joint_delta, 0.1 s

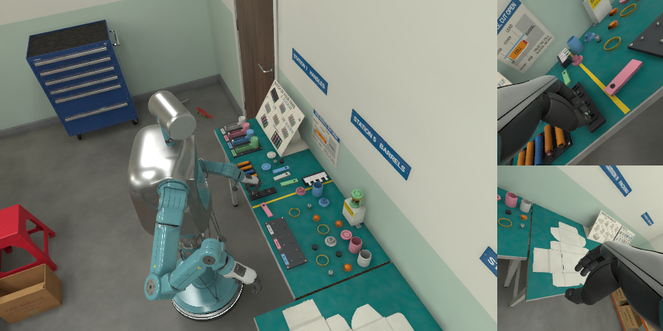R joints -22 50 63 132 59 -101 23, 287 -521 330, 1 0 -100, 91 -42 1, 38, tips 15 20 125, 21 73 125, 4 73 125. L joints -6 12 -31 119 -21 -79 46, 355 145 49, 0 0 -100, -97 -23 0, 3, tips 15 -38 124, 21 -55 126, 5 -56 125. Torso joints 398. Base. Camera 324 -1121 1536, 1 70 -71, 99 -9 -7

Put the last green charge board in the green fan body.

R500500500501500500501501t500499500 L489531532557538473477497t501490497i500508497m500502499 B500500500
